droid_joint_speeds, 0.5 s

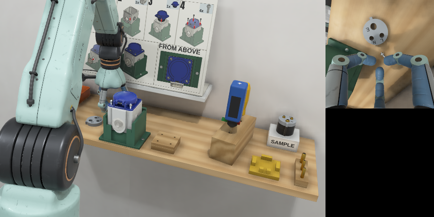R joints -13 25 99 -3 47 17, 468 113 42, -1 0 -100, 100 -3 -1, 18, tips 0 -17 133, 15 9 133, -15 9 133. Torso joints 205. Base. Camera -474 -351 591, 85 26 -46, 32 -95 6

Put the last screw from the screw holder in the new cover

[0.00, 0.08, 0.02, 0.00, -0.10, 0.00, 0.87, 0.000, 0.000, 0.000, 0.000, 0.000, 0.000, 0.000, 0.000, 0.000, 0.000, 0.000, 0.000, 0.000]
